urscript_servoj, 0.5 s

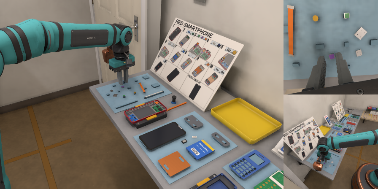R joints -14 9 96 0 74 -74, 723 165 40, 1 -1 -100, -100 3 -1, 20. Camera 195 -589 594, 53 63 -57, 76 -65 0
servoj([-0.2471, 0.1563, 1.6805, -0.0087, 1.2964, -1.2908])
rq_move(209)

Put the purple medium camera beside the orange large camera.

servoj([-0.2532, 0.1607, 1.6784, -0.0018, 1.2954, -1.2894])
